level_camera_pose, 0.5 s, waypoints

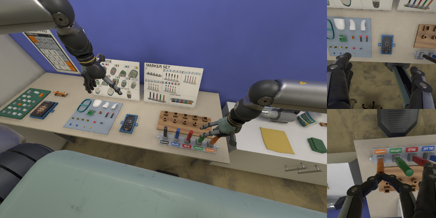R 292 539 223, 0 100 0, -99 0 16, 0, tips 0 -6 144, 23 93 137, 0 5 146, -23 90 138. L -286 379 390, 0 100 0, 98 0 -21, 126, tips 0 76 145, 23 -74 147, 0 -74 147, -23 -74 147. Base. Camera 709, 0 81 59, 100 0 0
R573635306500600500401500516000t500500500i500500500m500500500r500500500 L428595348500600500598500479126t500500500i500500500m500500500r500500500 B500500500

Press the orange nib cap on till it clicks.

Rt500515493i500493505m500476487r500489506 L429595348500600500598500479126
